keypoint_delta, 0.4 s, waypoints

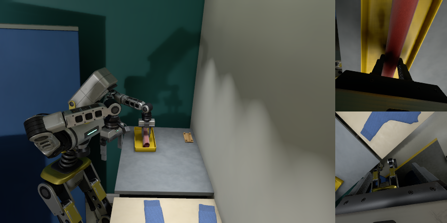R -196 629 1071, 0 100 0, -41 0 -91, 110. L -86 886 1757, 0 100 0, 99 0 13, 34. Base. Camera 930, 3 37 93, 100 -8 0

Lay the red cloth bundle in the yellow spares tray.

R500500500 L476520497489500499509500501 B500500500
